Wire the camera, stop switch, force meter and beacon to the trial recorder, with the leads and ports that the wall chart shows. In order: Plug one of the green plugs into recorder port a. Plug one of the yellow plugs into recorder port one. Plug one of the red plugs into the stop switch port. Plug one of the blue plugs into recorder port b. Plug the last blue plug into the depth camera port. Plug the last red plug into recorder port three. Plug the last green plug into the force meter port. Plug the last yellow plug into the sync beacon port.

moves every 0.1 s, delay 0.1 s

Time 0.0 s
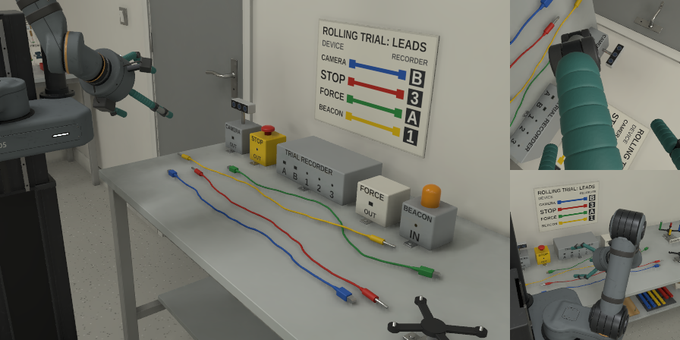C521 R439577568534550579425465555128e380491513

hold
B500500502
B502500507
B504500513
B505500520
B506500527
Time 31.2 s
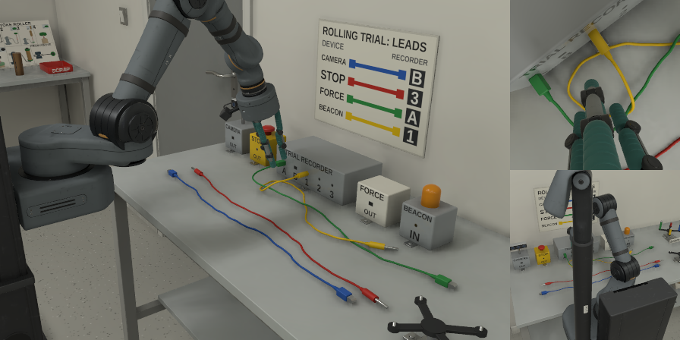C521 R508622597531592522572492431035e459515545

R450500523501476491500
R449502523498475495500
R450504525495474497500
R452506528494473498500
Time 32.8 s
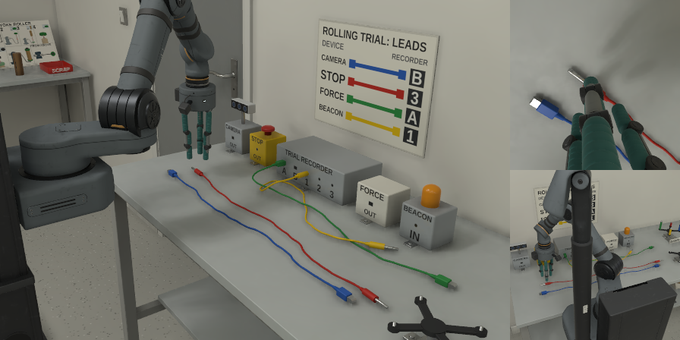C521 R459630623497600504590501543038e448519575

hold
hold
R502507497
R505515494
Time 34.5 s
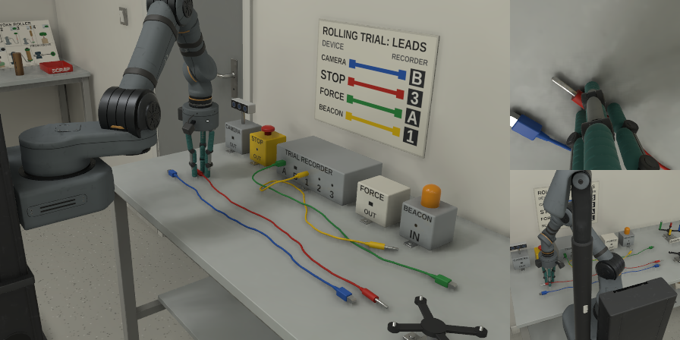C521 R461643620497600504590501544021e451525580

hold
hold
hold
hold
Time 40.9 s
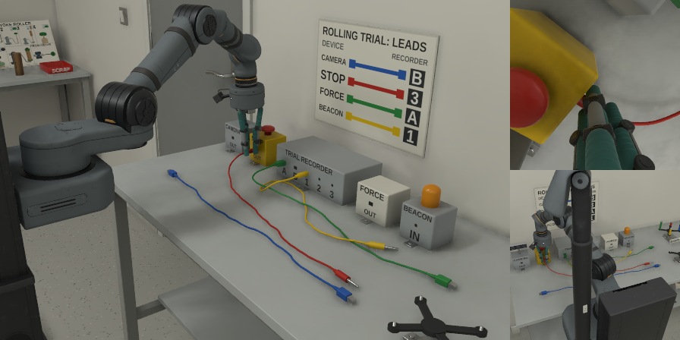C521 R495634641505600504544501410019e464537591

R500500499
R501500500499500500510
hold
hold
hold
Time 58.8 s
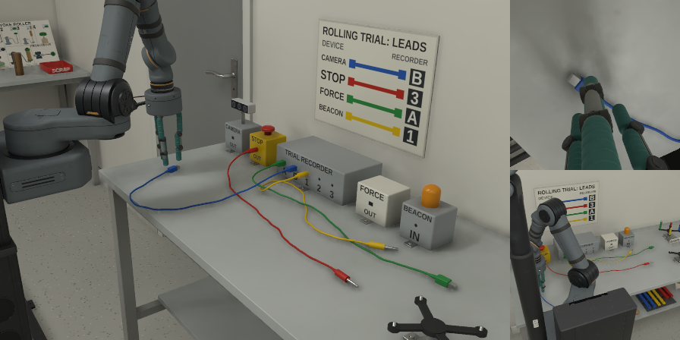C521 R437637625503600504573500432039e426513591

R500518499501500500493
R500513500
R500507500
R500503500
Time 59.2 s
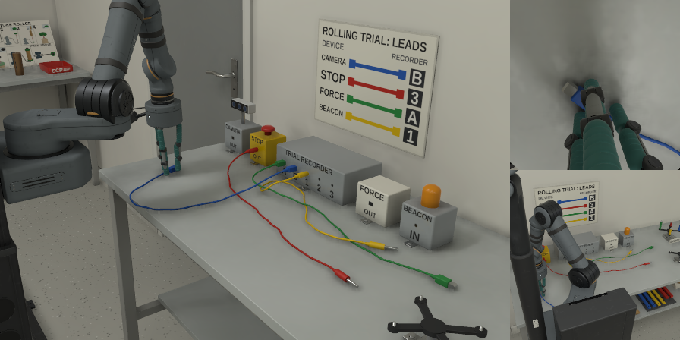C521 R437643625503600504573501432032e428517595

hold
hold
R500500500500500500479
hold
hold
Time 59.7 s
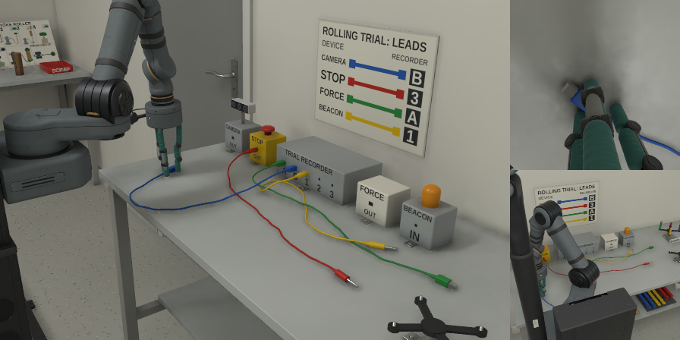C521 R437643625503600505573501432028e428517595

hold
hold
hold
hold
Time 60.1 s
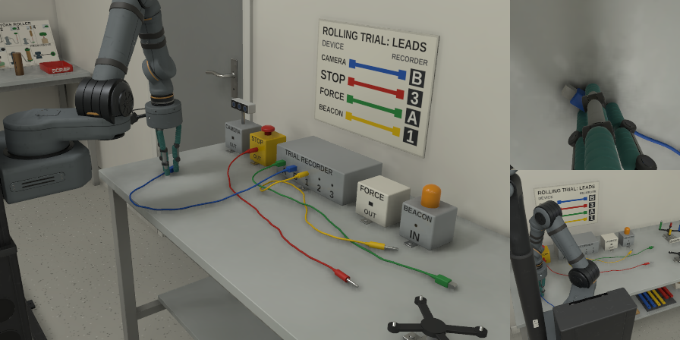C521 R437643625503600505573501432022e428517595

hold
hold
hold
R500495500
R500488501
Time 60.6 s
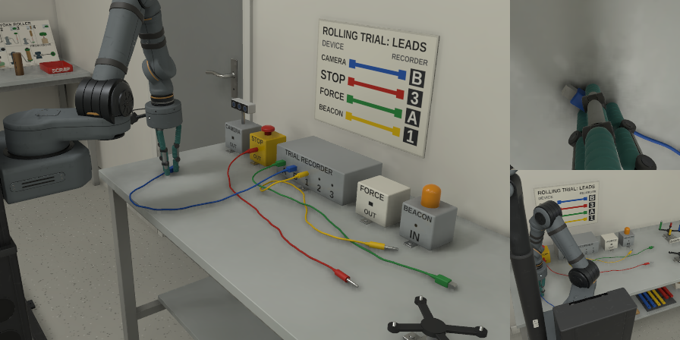C521 R437643625503600505573501432021e427516595

R503478504501502499500
R507471509503504497500
R516470521508507495500
R525475533511511493500
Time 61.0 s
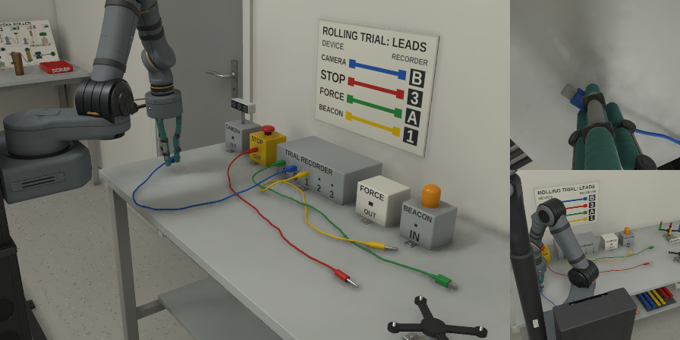C521 R439632628506599509570502429021e425511587

R531484540509513495500
R534492544505512498500
R535500544501512501500
R535506541498512503500
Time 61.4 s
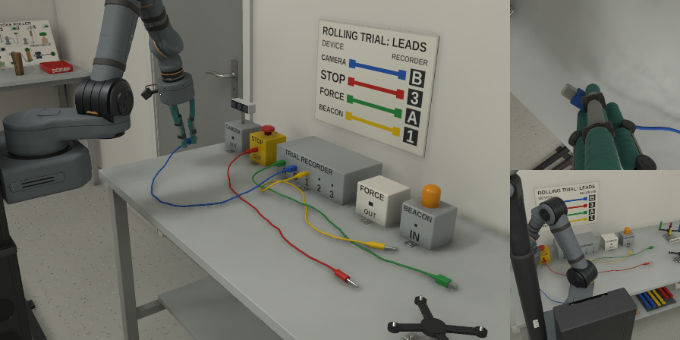C521 R453626645513598517556507418021e429515595

R530510532494511506500
R523511523492509507500
R515510515494505505500
R509508508497502502500
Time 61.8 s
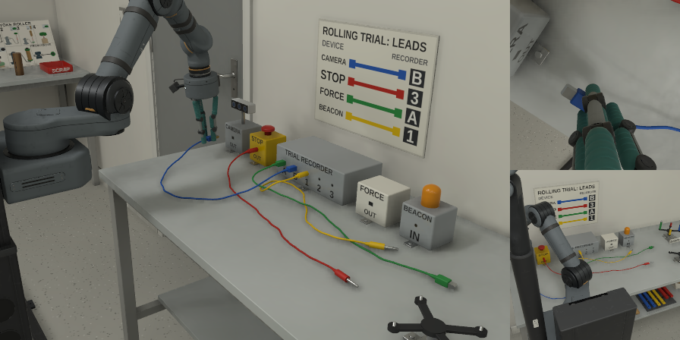C521 R464630658504600505543503410021e438526610

R504504503
hold
R500500500
hold
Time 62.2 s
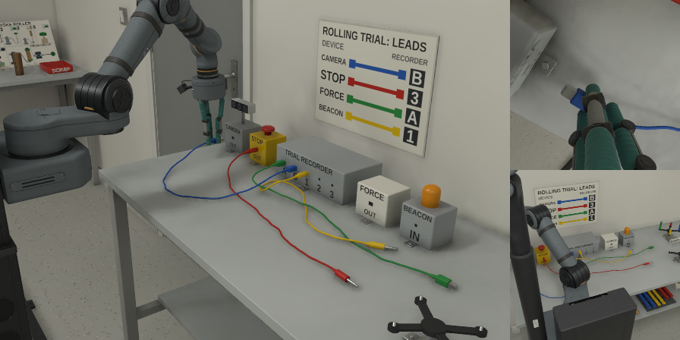C521 R466632659504600504542502409021e439528612

hold
R503501504
R506503508
R508504511500501501500
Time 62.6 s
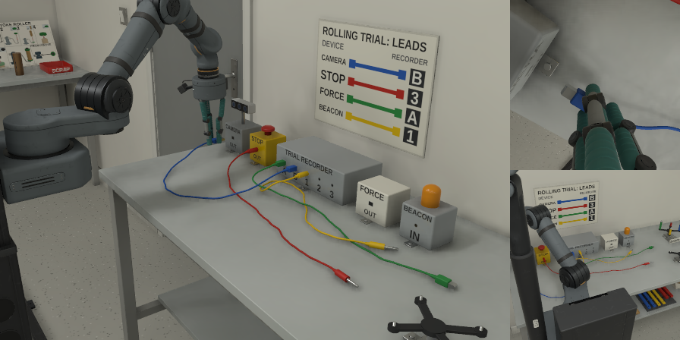C521 R467632661503600504542502409021e440529613

R510503512
R509502510
R508501508
R508500506
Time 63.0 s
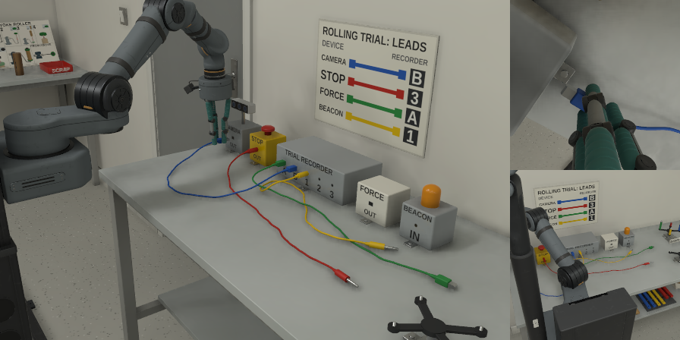C521 R471633665503600504541502409021e442533617

R507500505
R506500505
R505500504
R505500503
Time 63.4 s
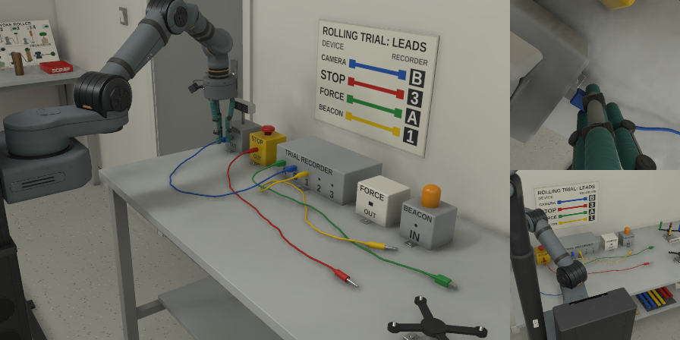C521 R473633667503600504541502409021e443535618

R505500503
hold
hold
hold
R506501504501500499500
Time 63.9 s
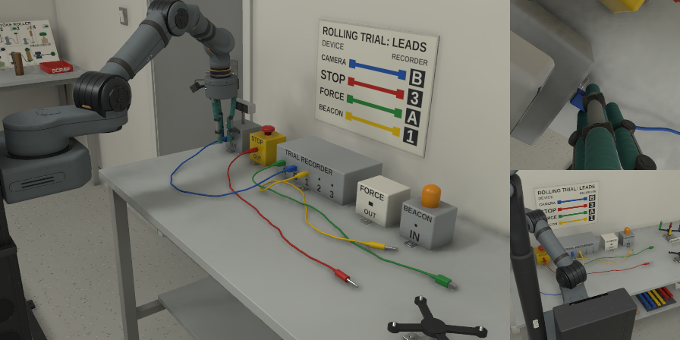C521 R474633667503600503541502409021e444536619

R508501506501500498500
R509501506501500498500
R510501507
R512501508
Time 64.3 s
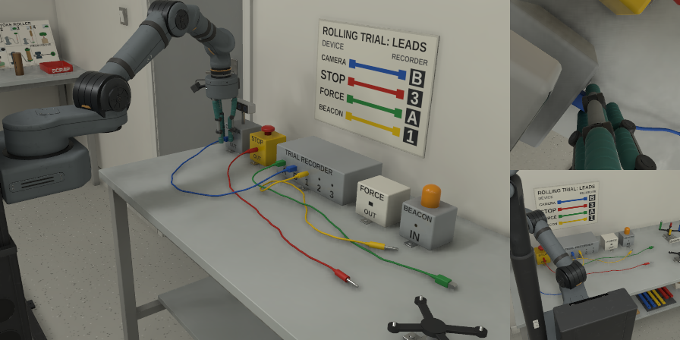C521 R475633668503600504541502409021e444538620

R511501507502500498500
hold
R509501506
R506501504501499498500
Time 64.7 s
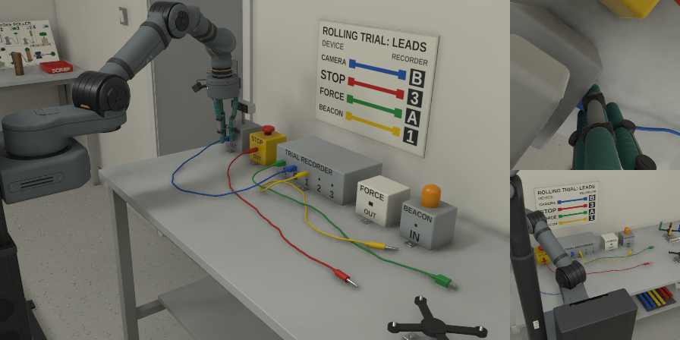C521 R476633669503600504541502409021e445538620

R503500501500499499500
R501500500500500500500
R499500498
R498500498
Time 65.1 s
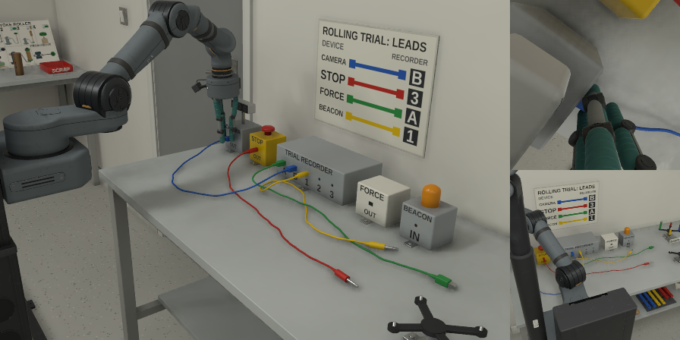C521 R476633669504600504541502409021e444537619

hold
R498500498499500501500
hold
hold
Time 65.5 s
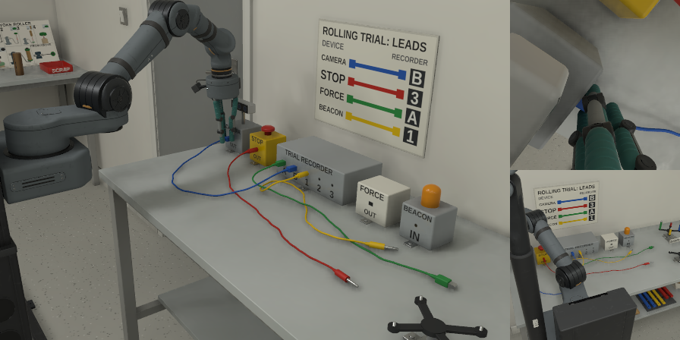C521 R476633669504600504541502409021e444537619

R500500499
R501500500499500501511
hold
R501501500500500500500
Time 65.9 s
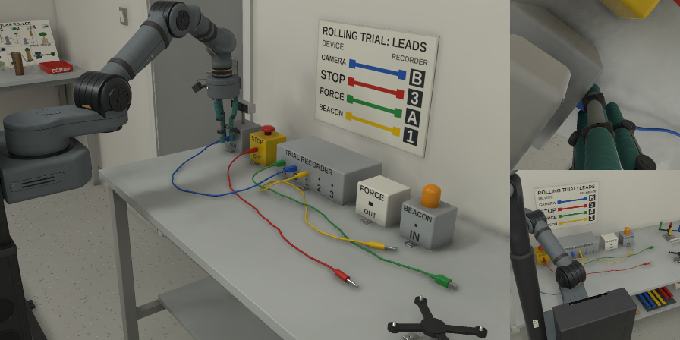C521 R476633669503600503541502409025e445538620

hold
R500499500
R499494499
R497489497
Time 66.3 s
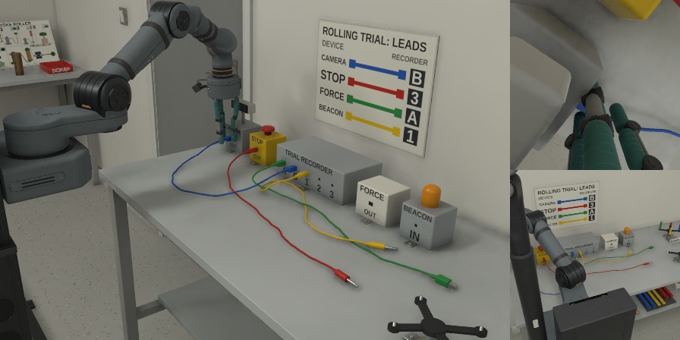C521 R476633669503600503541502409032e444537619

R494483488502503498500
R492479479505507496500
R493480469510512493500
R496484463514516490500
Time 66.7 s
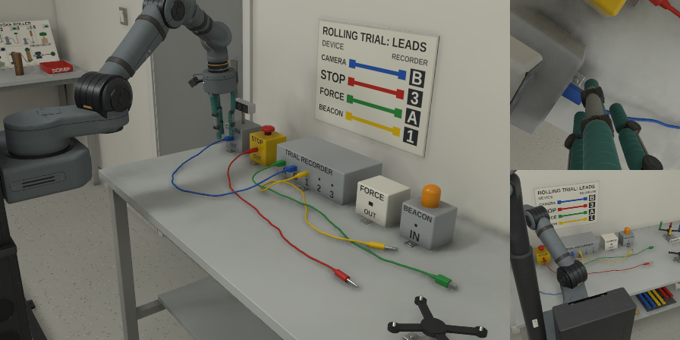C521 R473625662508599509535505406032e439524607

R499488457515518490500
R501490453514519491503e483473447
R502493453511518494500
R502495455508517497500
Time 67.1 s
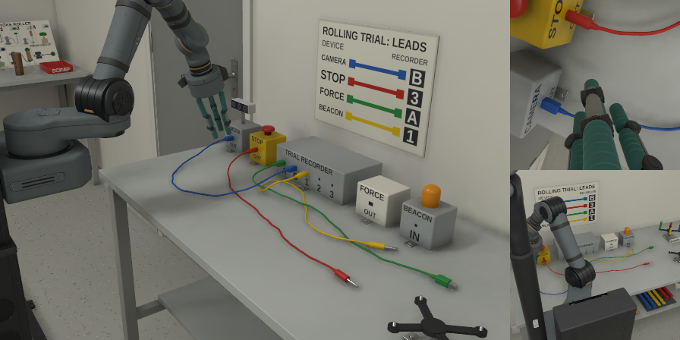C521 R474620643528593525511523403034e432511584

R503497454506518500500
R505498449504519502500
R507498444502521503500
R508499442501522504500
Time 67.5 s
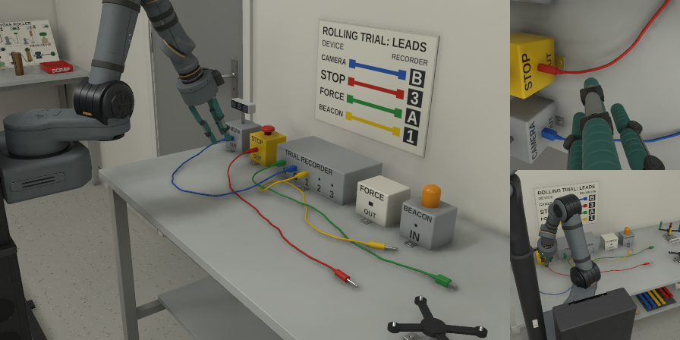C521 R476618622535590525485532406035e428506569

R508501444501522504500e499498466
R509501444501522504500e501500465
R510501445500523506500e502501470
R510503448499523510500e506502479
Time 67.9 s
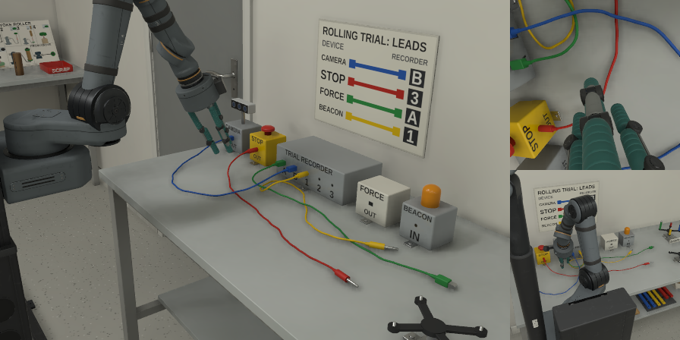C521 R480618597537592515454532417036e428506554

R508505455497523514500e512503487
R507505461496523517500
R504505469496521517500
R502506479497518516500
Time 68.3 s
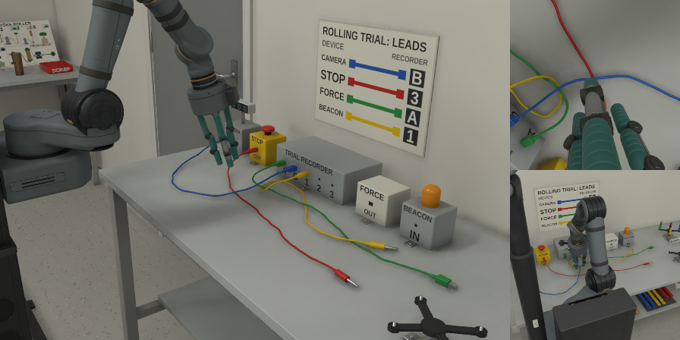C521 R483619578519598502423516438035e435508551

R501506488497514512500
R501505494498510507500
R500504497499505502500
R500502499499502500500
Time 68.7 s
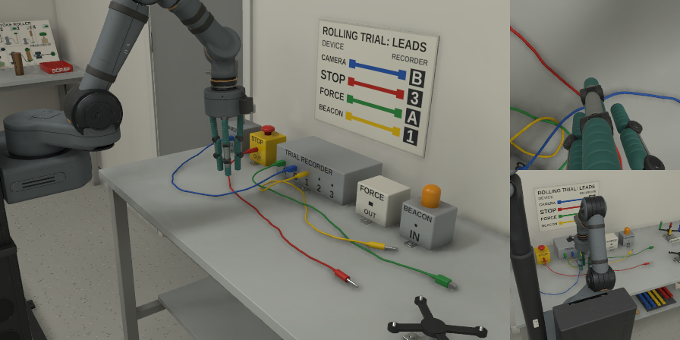C521 R484622574503600497412501453035e442511552

hold
hold
R500500500
B500498500
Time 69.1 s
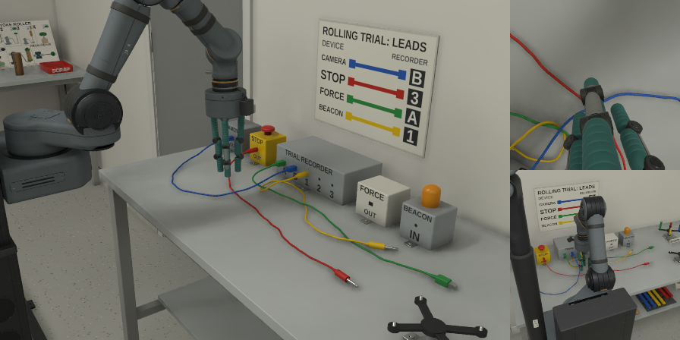C521 R484622574503600496411501454035e442511553

B500492500
B500483500
B500473500
B500464500
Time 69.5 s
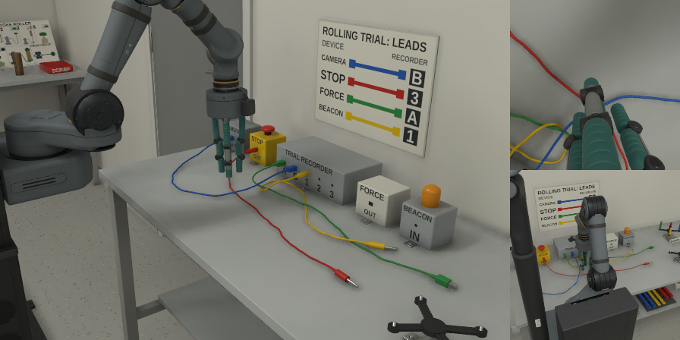C521 R486622570503600496411501454035e446511548

B500456500
B500449500
B500443500
B499438500
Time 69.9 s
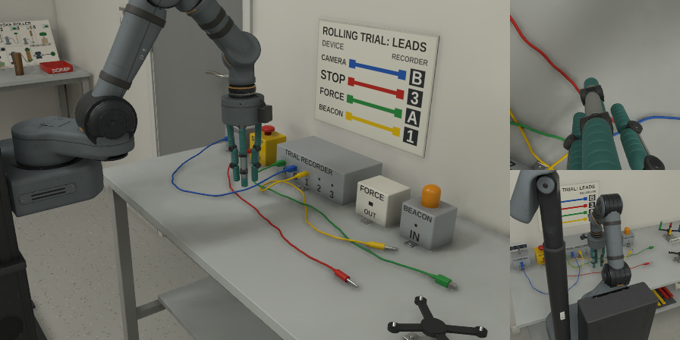C521 R498622553503600496411501454035e459511530

B499434500
B500432500
B500431500
B500432500
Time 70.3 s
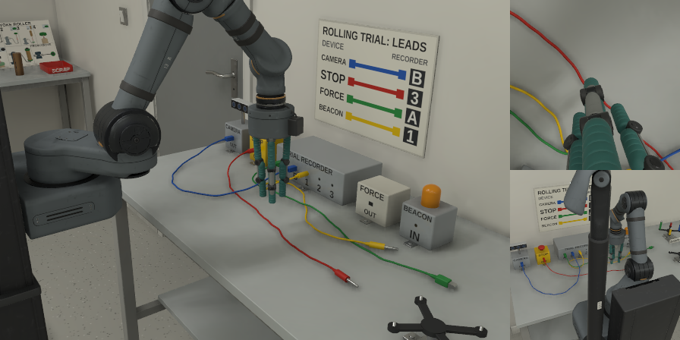C521 R515622530503600496411501454035e476511506

B500434500
B499438499
B499442499
B500447500
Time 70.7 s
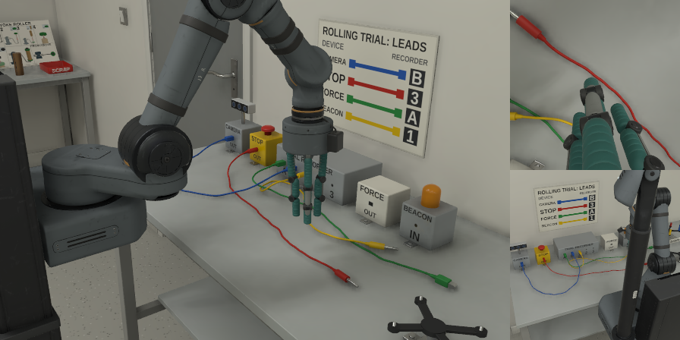C521 R532622506503600496411501454035e492511483

B500454500
B500462500
B500470500
B500479500
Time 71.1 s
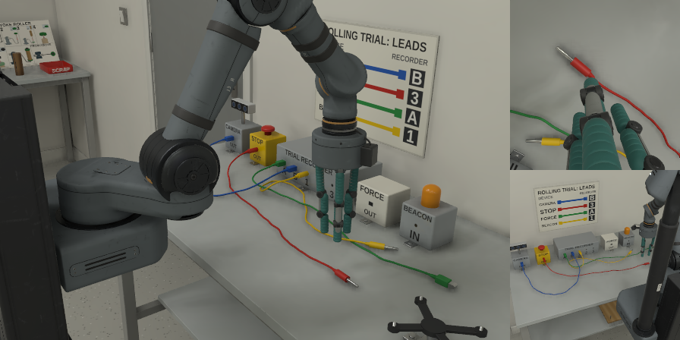C521 R543622490503600496411501454035e502511469

B500488500
hold
hold
hold
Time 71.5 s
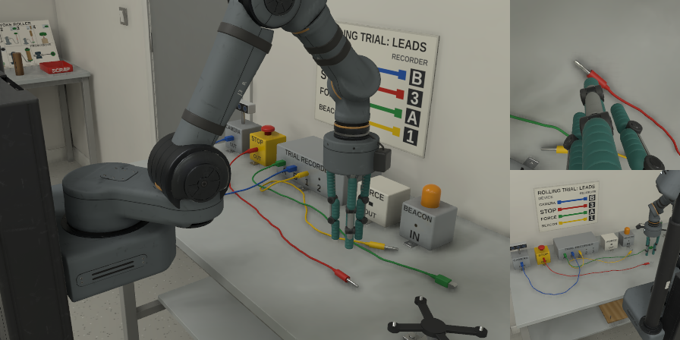C521 R545622487503600496411501454035e504511466

hold
hold
hold
hold
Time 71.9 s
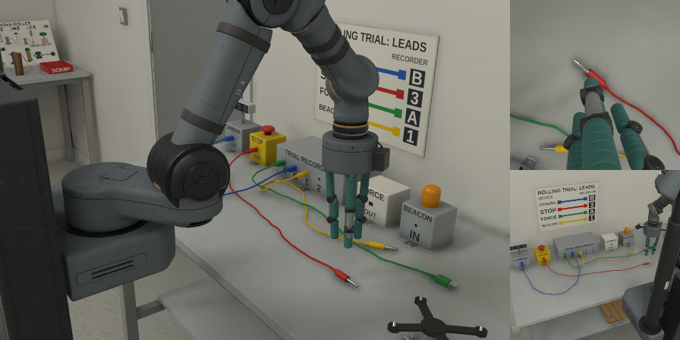C521 R545622487503600496411501454036e504511467

R498509501
R495519502
R494524503
R494525504500501500500
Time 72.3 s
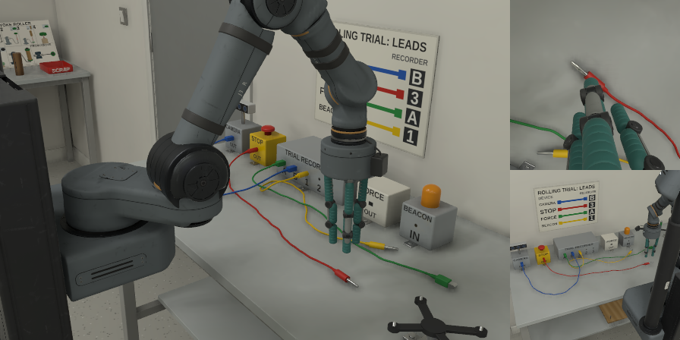C521 R544627488503600496411501454035e506513469

R495524503
R496523502500500500500
R497521501
R499518501500500500495
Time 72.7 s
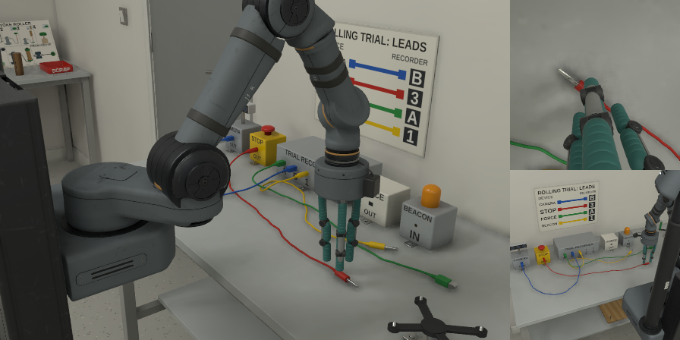C521 R542638489502600495411500455035e512517473

R500512500
R500507500
R500503499
R500501500
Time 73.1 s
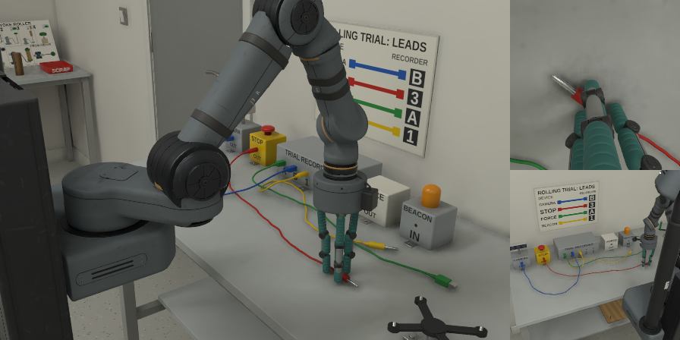C521 R542643489502600495411500455030e514519475

hold
R500500500500500500479
hold
R500501500
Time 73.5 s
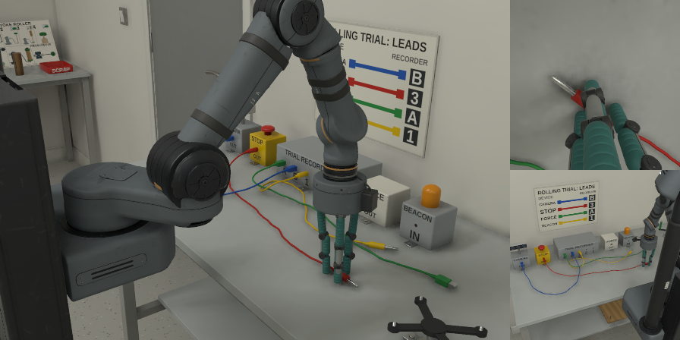C521 R542643489502600495411500455026e514519475

hold
hold
hold
R500500500
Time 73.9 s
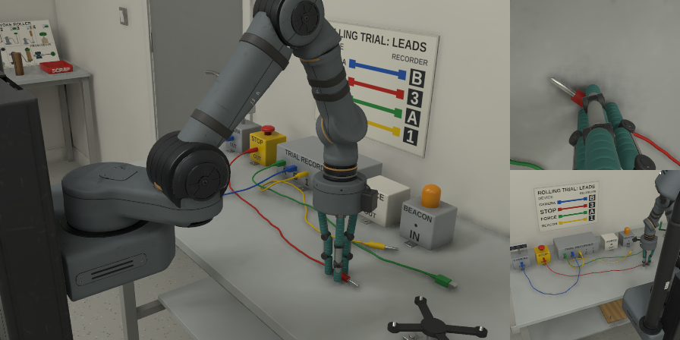C521 R542643489502600495411500455020e514519475

hold
hold
hold
R500495500
R500488501500499499500
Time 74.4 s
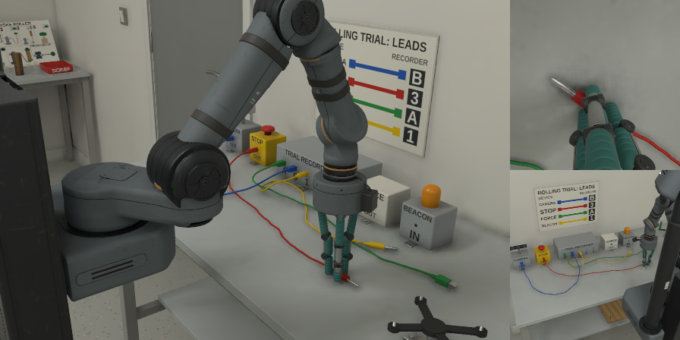C521 R542643489502600495411500455019e513519475

R499479507501496497500
R497474514502492494500
R497476523503485488500
R496481531504479484500
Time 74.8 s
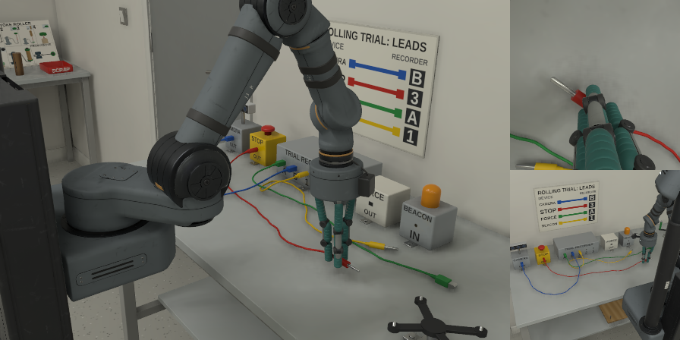C521 R541634493510599498415508447019e503512473

R494486539504476483500
R492489544503475484500
R490492548502474488500
R490494550501473491500
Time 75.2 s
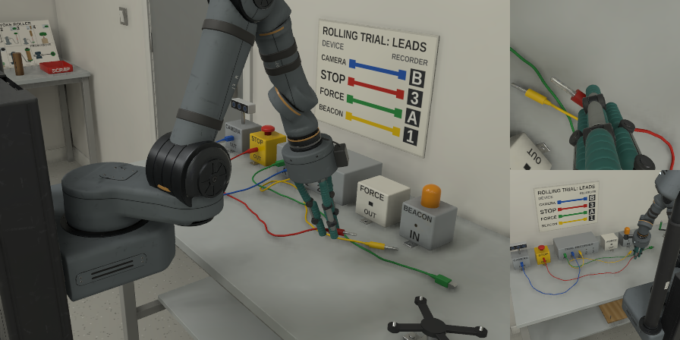C521 R538627510533594511444529422019e493510475

R490497551499474494500
R491498552498474495500
R492499552496474495500
R493500550496474496500
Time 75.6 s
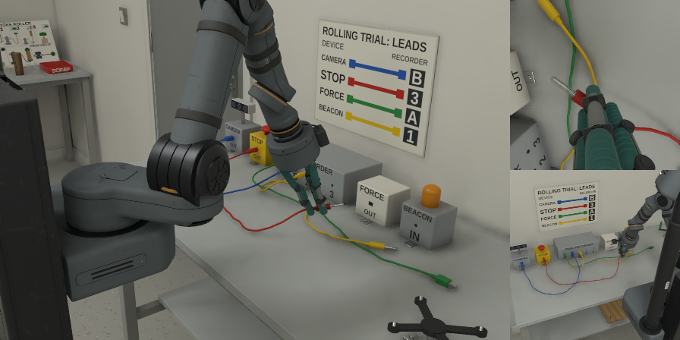C521 R534626533535591522482530406019e492512486

R495502542494477498500
R497502535493480501500e505500534
R498502531492483502500e504503532
R499503525491484503500
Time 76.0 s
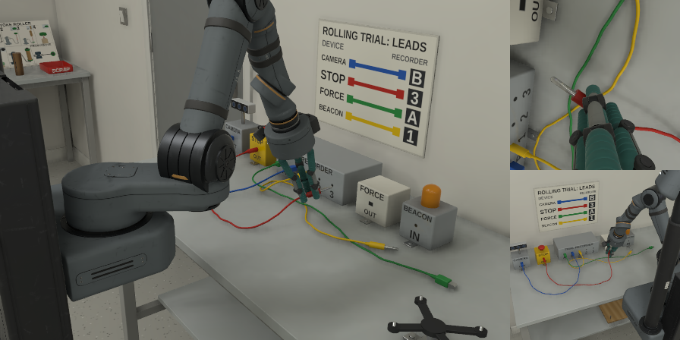C521 R532627550528593524514521403019e494513501

R499503519490486504500
R499504516490487505500
R500505516490486507500
R501506515489485508500
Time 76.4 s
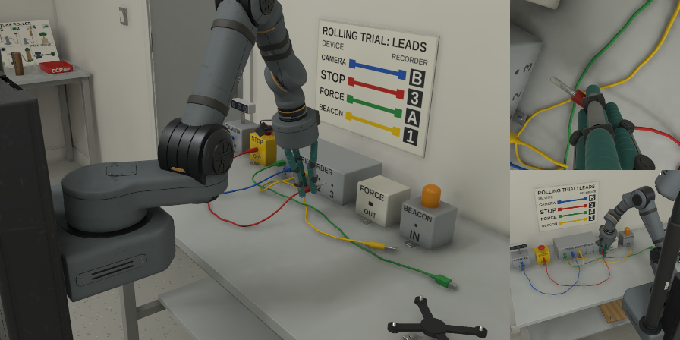C521 R531629559517598514533508406019e498518512

R503506513490487508500
R504506509494493505500
R504505505497498503500
R502502501499499501500
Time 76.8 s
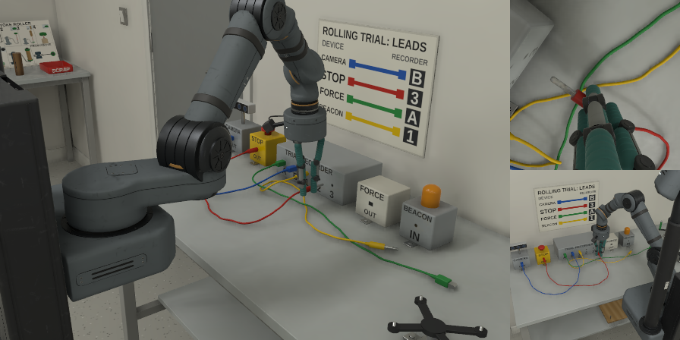C521 R532631564505600504546501411019e502524519

hold
hold
R504502503
R507505506
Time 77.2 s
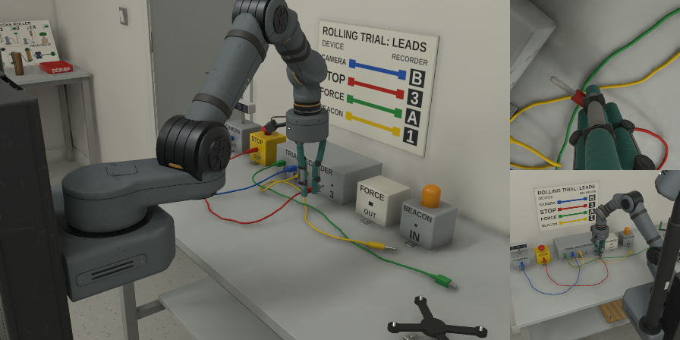C521 R532632564504600503547501412019e503526521

R509505507
R509503507
R508501505
R507500505
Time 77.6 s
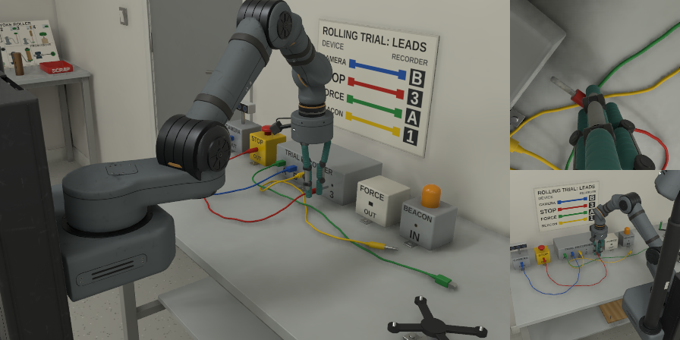C521 R536634567504600503547501412019e506529523

R506500505
R505500504
R506500504
R506500503
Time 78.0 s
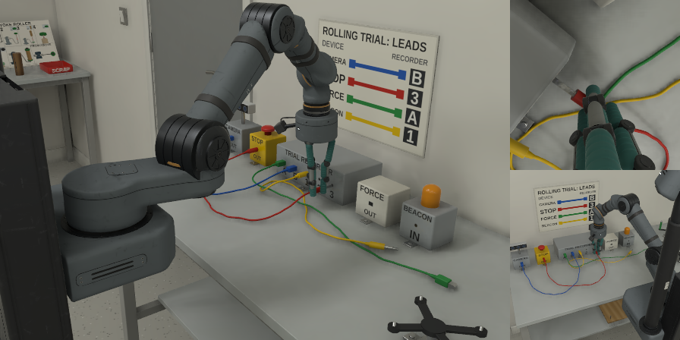C521 R538634569504600503547501412019e507531524

R504500503
hold
R500500500
hold
R501500500
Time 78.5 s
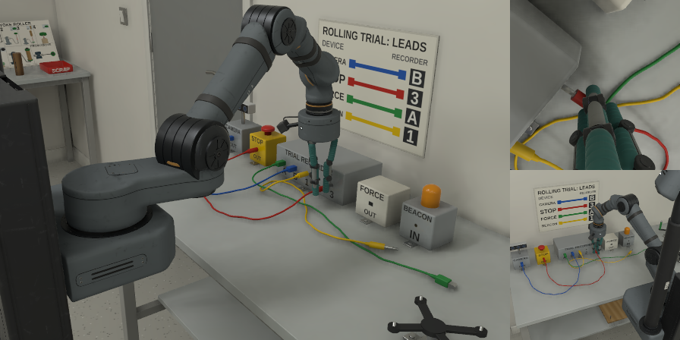C521 R540634570504600503547501412019e507532525

R504500503500500499500
R508500506501500499500
R511500508
R512500508501500499500
